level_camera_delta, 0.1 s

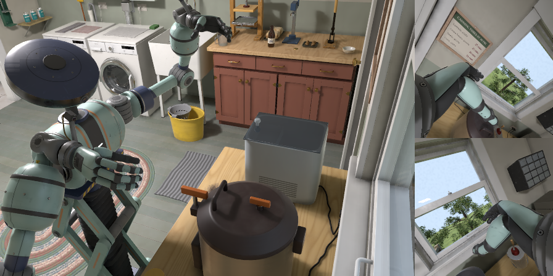R -189 472 607, 92 36 14, 26 -30 -92, 69, tips 15 4 124, 21 88 126, 4 89 125, -12 90 122. L -9 361 1169, -1 22 -97, -100 3 1, 96, tips 15 12 123, 21 -106 124, 4 -106 125, -13 -107 122. Camera 1061, -3 55 83, 100 6 0

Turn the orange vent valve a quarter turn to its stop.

R541522525501504510481t500511500i500489500m500489500r500489500 L499500501500500500500
